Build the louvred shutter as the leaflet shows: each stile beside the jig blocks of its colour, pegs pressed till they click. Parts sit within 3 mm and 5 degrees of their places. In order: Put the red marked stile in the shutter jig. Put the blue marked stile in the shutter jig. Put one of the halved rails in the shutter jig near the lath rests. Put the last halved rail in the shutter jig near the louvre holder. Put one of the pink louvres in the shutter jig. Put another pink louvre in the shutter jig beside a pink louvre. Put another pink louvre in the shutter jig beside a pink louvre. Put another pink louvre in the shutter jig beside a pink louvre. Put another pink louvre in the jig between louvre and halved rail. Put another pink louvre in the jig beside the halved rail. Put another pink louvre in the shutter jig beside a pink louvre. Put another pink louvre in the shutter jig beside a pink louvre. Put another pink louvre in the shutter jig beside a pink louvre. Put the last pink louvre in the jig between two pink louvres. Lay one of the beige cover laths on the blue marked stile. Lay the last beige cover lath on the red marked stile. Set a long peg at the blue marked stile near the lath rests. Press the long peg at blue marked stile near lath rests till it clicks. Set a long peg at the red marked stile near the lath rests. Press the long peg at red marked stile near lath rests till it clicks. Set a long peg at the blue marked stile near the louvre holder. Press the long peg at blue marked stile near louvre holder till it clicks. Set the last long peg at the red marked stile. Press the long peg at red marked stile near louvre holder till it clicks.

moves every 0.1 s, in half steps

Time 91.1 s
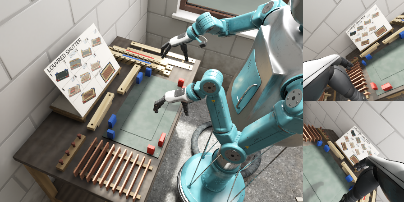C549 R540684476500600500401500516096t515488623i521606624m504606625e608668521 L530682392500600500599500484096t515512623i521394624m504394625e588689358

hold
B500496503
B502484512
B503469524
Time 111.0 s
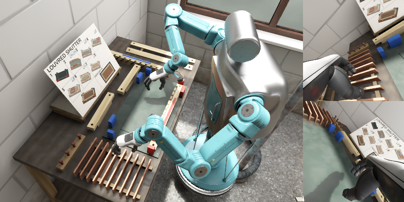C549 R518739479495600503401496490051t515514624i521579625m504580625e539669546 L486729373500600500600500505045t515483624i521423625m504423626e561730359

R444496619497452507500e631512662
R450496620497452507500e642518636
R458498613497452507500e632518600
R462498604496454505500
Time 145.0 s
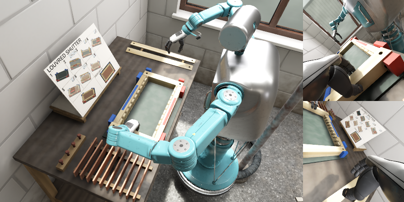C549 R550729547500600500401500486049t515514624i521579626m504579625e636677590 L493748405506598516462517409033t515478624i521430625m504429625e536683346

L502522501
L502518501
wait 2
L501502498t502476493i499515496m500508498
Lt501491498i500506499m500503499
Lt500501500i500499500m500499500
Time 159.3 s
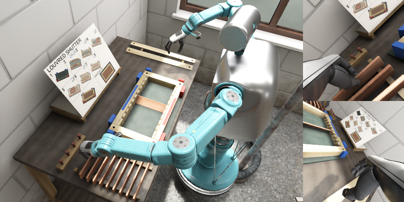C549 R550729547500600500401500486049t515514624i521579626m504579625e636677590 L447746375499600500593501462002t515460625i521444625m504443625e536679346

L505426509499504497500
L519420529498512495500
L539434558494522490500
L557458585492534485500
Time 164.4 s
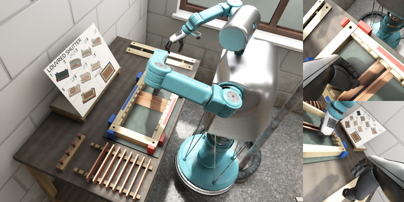C549 R550729547500600500401500486049t515514624i521579626m504579625e636677590 L520745474473573437472431433010t514464625i521439625m503439626e515665424

L475432468510480498500i500499500
L444462422516464494500
L422490390520452494500t501501500e485502349
L416500378524448496500m501500500e500510336
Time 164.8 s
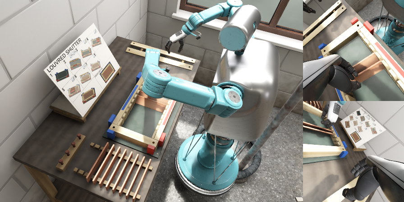C549 R550729547500600500401500486049t515514624i521579626m504579625e636677590 L513736464486578440483438423015t514468625i521438625m503438626e513661403

L420502380525448499500e517512342
L420502378524448500500e532522349
L419504377523448502500e543526361
L419502377524448505500e552530376
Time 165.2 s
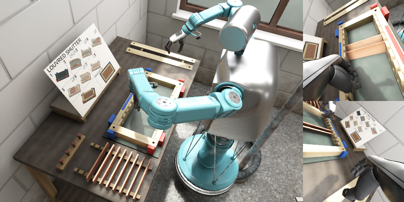C549 R550729547500600500401500486049t515514624i521579626m504579625e636677590 L495737436509589456518455412015t515468625i521438625m504438626e519665372

R500500500 L420502378523448508500e558532390
L423502377522448510500e561534405
L421504376521448512500e559532422
L423504377520448514500
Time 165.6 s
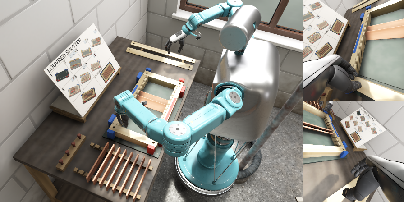C549 R550729547500600500401500486049t515514624i521579626m504579625e636677590 L479738412516596477553472420015t515468625i521438625m504438626e531672352

L424504380518448517500
L425504378516448518500
L426504381515450520500
L430504387512452521500
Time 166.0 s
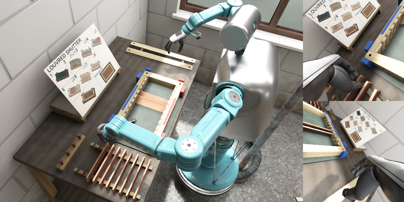C549 R550729547500600500401500486049t515514624i521579626m504579625e636677590 L463739387509599494581489442015t515468625i521438625m504438626e541677342

L442502408509460518500
L459502436505472513500
L478500467503484508500
L491500487
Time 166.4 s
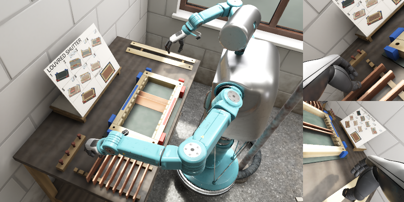C549 R550729547500600500401500486049t515514624i521579626m504579625e636677590 L454739373500600500592500461015t515468625i521438625m504438626e543679341

L497500496499498502500
hold
hold
L502512501
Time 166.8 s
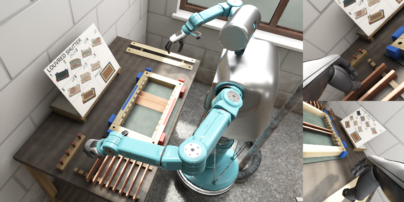C549 R550729547500600500401500486049t515514624i521579626m504579625e636677590 L454739372499600500593501462015t515468625i521438625m504438626e543679341

L504526502
L502538501
L502540501t500495500i501503500m500503500
L501534498t500493500i501505500m500505500
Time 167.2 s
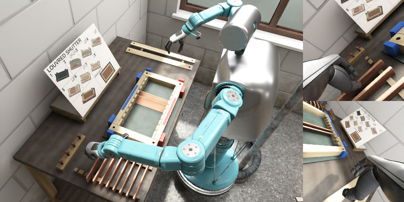C549 R550729547500600500401500486049t515514624i521579626m504579625e636677590 L454746372500600500592500462014t515468625i521439625m504438626e542680341

L500524500i500505500m500505500
L500512500t500493500i500505500m500506500
Lt500497500i500506500m500506500
Lt500495498i500502499m500501499
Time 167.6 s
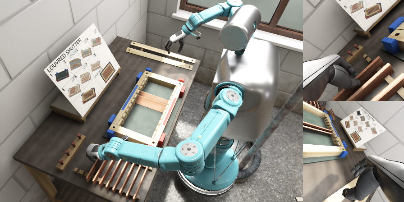C549 R550729547500600500401500486049t515514624i521579626m504579625e636677590 L454749372499600500592501462004t515463626i521443626m504443626e542681341

Lt501488496i499505498m500502498
Lt502482493i499508496m500503497
Lt502482493i499510496m500505497
L500498500i499511495m500506497
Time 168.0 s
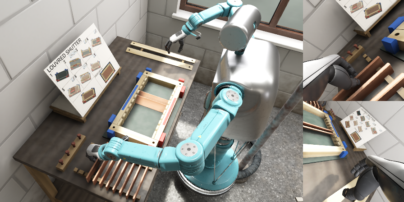C549 R550729547500600500401500486049t515514624i521579626m504579625e636677590 L454749372500600500592500462002t515460624i521444626m504443625e542681341

L500484500
L503466504
L510442520499506497500
L523428540497514492500
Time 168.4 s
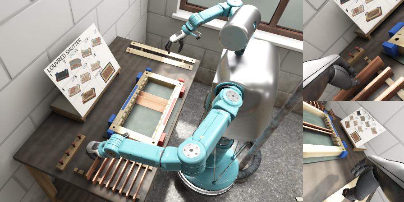C549 R550729547500600500401500486049t515514624i521579626m504579625e636677590 L455743374500600500592500461002t515460624i521444625m504443625e543680340

L541432572493526486500
Re499500502 L556446597490536484500e483476512
L563452610488540483500
L564452612488542483500
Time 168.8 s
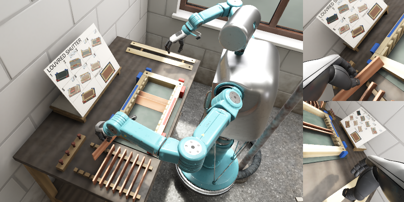C549 R550729547500600500401500486049t515514624i521579626m504579625e635677590 L466730391509599492580488442002t515460624i521444625m504443625e541676342

L566456613486542482500
L567458616486542482500e455462549
L568464618485542484500e449456560
L568472618483542485500e448456568
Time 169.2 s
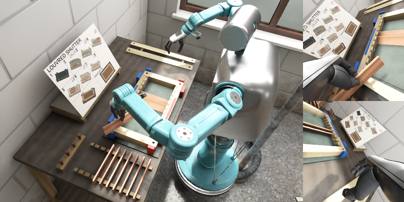C549 R550729547500600500401500486049t515514624i521579626m504579625e635676590 L480722414515596479558474423002t515460624i521444625m504443625e532668351

L571482617482542487500e445458583
L572490618481544489500e447460594
L572500618480544491500e450464607
L572510620481542493500e454468620
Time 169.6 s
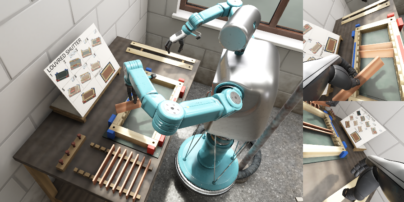C549 R550729547500600500401500486049t515514624i521579626m504579625e635676590 L492719435514592462533460415002t515460624i521444625m504443625e521660370

L572520618480542495500
L573526616480542495500
L572536614479542497500
L570540613480542500500e494502648
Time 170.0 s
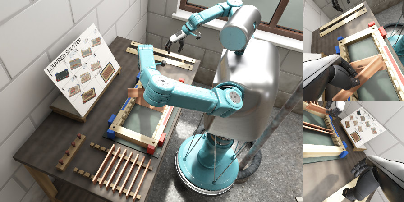C549 R550729547500600500401500486049t515514624i521579626m504579625e635676590 L509724462502583444502444417002t515460624i521444625m504443625e514658399

L571544611481542502500e509510650
L571544611481540502500e524518651
L569544606483538503500
L561544591485536504500
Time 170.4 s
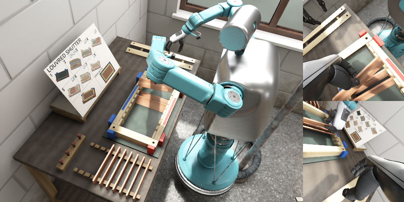C549 R550729547500600500401500486049t515514624i521579626m504579625e635676590 L522733484483574435480433428002t515460624i521444625m504443625e519661430

L539540554489526504500e524546571
L516534514496514503500t501484494e501548525
L500520496e492530498
hold
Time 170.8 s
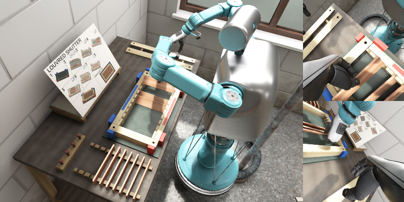C549 R550729547500600500401500486049t515514624i521579626m504579625e636677590 L527739490474570434473429435002t515460624i521444625m504443625e521670439

L500500500
hold
hold
L497504492502502501500
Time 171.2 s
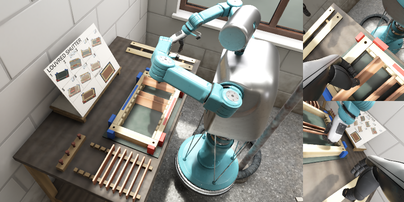C549 R550729547500600500401500486049t515514624i521579626m504579625e636677590 L527740490474571435473429434002t515460624i521444625m504443625e521670439

L496510485505502503500
L496514480504502500500
L493516481
L492522481
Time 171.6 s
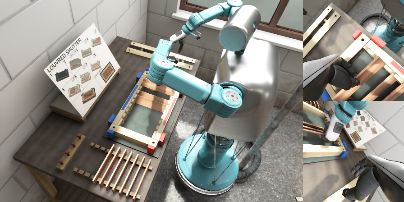C549 R550729547500600500401500486049t515514624i521579626m504579625e636677590 L526742487472572437472431433002t515460624i521444625m504443625e519670435

L491526478
L490528473
L489528473
L491524478
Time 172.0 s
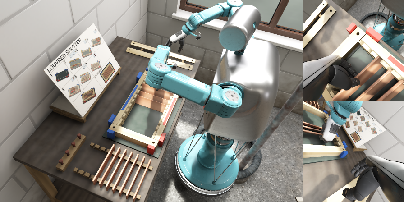C549 R550729547500600500401500486049t515514624i521579626m504579625e636677590 L524748482472572437472431433002t515460624i521444625m504443625e516673431

L492518483
hold
L500502496
hold
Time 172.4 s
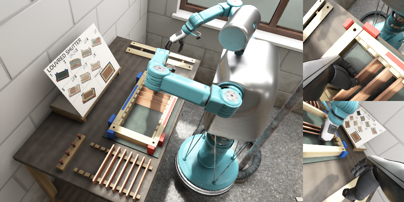C549 R550729547500600500401500486049t515514624i521579626m504579625e636677590 L523750479472572437472431433002t515460624i521444625m504443625e516674429

L500500500
hold
Lt501492497i500506498m500503498
L501498503t501500500i500501500m500501500
L501496503t500501500i500499500m500499500
L501496503t500501500i500498500m500498500
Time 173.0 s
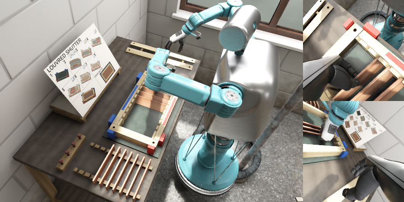C549 R550729547500600500401500486049t515514624i521579626m504579625e636677590 L523750480472572437472431433004t515462625i521443626m504443625e516674429

L503490508t500501500i500498500m500497500
L506480516t500502500i500497500m500497500
L506460516502498501500t500505500i500496500m500496500
L501434507502494501500m500498500e504458495
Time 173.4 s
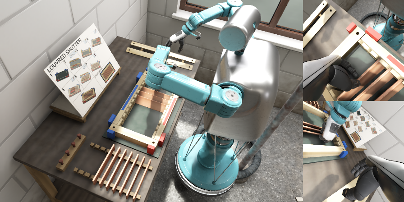C549 R550729547500600500401500486049t515514624i521579626m504579625e636677590 L524746482473573437473431433010t515465625i521440625m504439625e516672431

L482432474507484499500i500499500
L455458428513470495500
L436486392520458494500
L429498378522454495500e483502335
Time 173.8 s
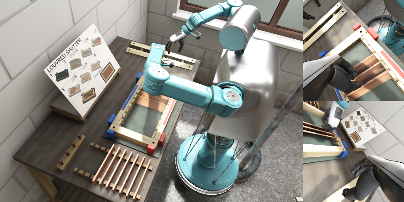C549 R550729547500600500401500486049t515514624i521579626m504579625e636677590 L517736470486579440485438423014t515468625i521439625m504438625e512667412

L431500379521452497500e502504337
L431502379522452500500e520510341
L429502378522452500500e534518348
L430502376522454501500e548524357
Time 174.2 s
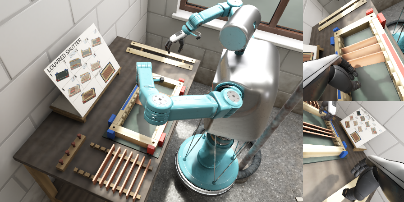C549 R550729547500600500401500486049t515514624i521579626m504579625e636677590 L505737448504587451509451414014t515468625i521439625m504438625e516669378

L432502377522454506500e559524371
L434502378521454508500e568522384
L434502378520454509500
L432502377519452511500
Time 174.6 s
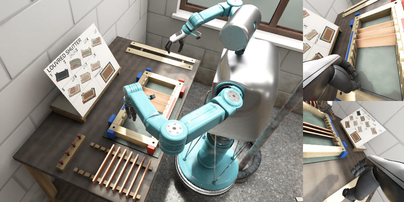C549 R550729547500600500401500486049t515514624i521579626m504579625e636676590 L490737421514595471544468416014t515468625i521439625m504438625e529674354

L435506376516452512500
L434502378517454515500
L436502379516454517500
L436502379514454518500
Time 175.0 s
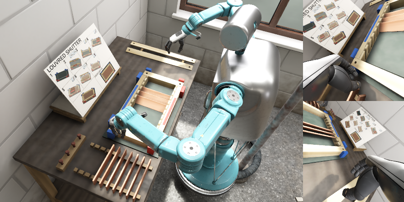C549 R550729547500600500401500486049t515514624i521579626m504579625e636676590 L476738396512599488572483433014t515468625i521439625m504438625e543679341

L438504382512454517500
L442504389512456517500
L452502409508464515500
L466500435505476513500
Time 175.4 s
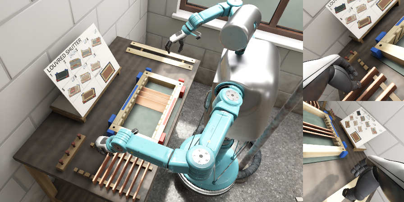C549 R550729547500600500401500486049t515514624i521579626m504579625e636676590 L465739376504600499589496454014t515468625i521439625m504438625e550681336

L481502465501486507500
hold
L498500499
hold
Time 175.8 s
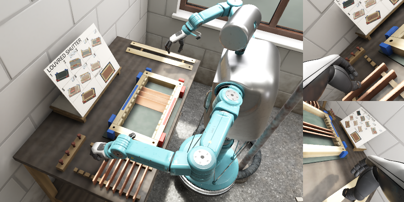C549 R550729547500600500401500486049t515514624i521579626m504579625e636676590 L461739369500600500593500463014t515468625i521439625m504438625e551681336

hold
L500512500
L500526500502500501500
L500538500
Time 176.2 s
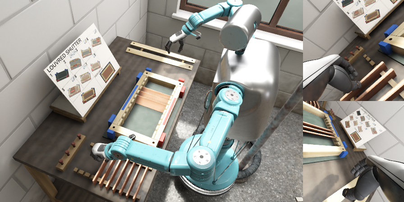C549 R550729547500600500401500486049t515514624i521579626m504579625e636676590 L461742369500600500593501462014t515468625i521439625m504438625e550681336

L500542500t500496500i500503500m500503500
L499534502t500493500i500505500m500505500
L501524503i500505500m500505500
L502512501t500494500i500505500m500505500
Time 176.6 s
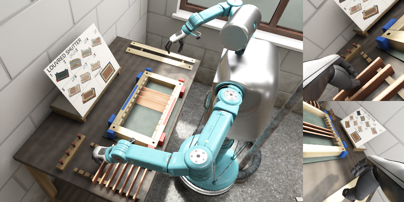C549 R550729547500600500401500486049t515514624i521579626m504579625e636676590 L461749370500600501593501462005t515463625i521443626m504442626e549682337

Lt500499500i500504500m500505500
L500502500t501495498i500503499m500501499
Lt502488495i500506497m500502498
Lt502482493i499508496m501503497
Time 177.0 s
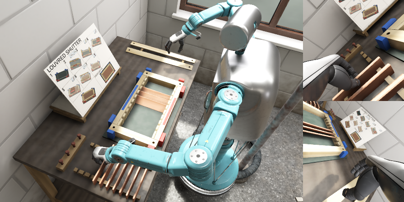C549 R550729547500600500401500486049t515514624i521579626m504579625e636676590 L461749370499600501593501462003t515462625i521444626m504444625e549682337

L500492500i499509496m501505498
L500476500i499510496
L501452503500502500500m500505498
L504428506498504499500
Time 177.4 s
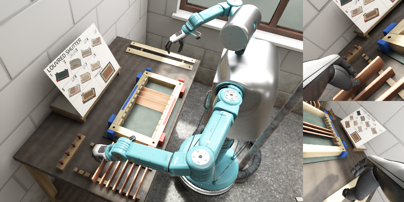C549 R550729547500600500401500486049t515514624i521579626m504579625e636676590 L462742370500600500592500462002t515461624i521444625m504443625e550681336

L514422527497510496500
L528432558495520491500
L543458587493530486500
L553484607490536484500
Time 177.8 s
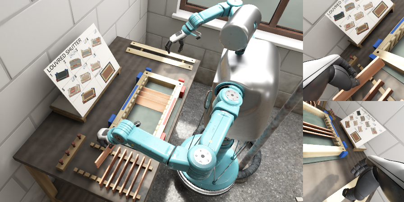C549 R550729547500600500401500486049t515514624i521579626m504579625e636676590 L467731380505600497587494450002t515461624i521444625m504443625e549680337

L559500619488538483500
L561504619488540483500
L561506619488540483500e443484542
L561508619487540485500e438480551
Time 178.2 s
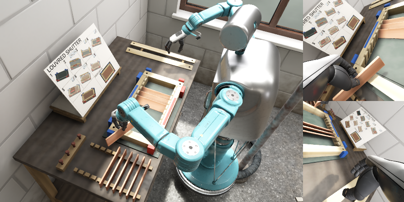C549 R550729547500600500401500486049t515514624i521579626m504579625e636676590 L481732407514598483565478427002t515461624i521444625m504443625e540678343

L561504619484540486500e432478563
L563506620484540488500
L563506620483540490500
L563508620483540490500
